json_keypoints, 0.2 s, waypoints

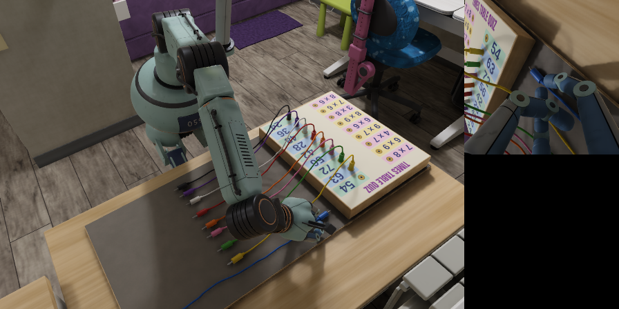R 629 2 45, -1 73 -68, 1 -68 -73, 19, tips 0 29 102, 10 6 146, -10 6 146. Base. Camera 948 -386 780, -61 34 -72, 54 84 -7
{"arm": {"points": [630.0, -85.7, 127.1, 628.9, 15.4, 59.5, 629.1, -11.2, 31.0], "thumb": [0.0, 28.6, 102.2], "index": [10.4, 5.8, 146.4], "middle": [-10.5, 5.7, 146.1]}, "base": [0.0, 0.0, 0.000]}

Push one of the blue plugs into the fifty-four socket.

{"arm": {"points": [622.1, -74.0, 118.6, 620.6, 27.1, 51.0, 620.9, 0.5, 22.5], "thumb": [0.0, 28.4, 101.9], "index": [11.1, 5.7, 146.3], "middle": [-10.4, 5.6, 146.1]}, "base": [0.0, -0.1, 0.000]}
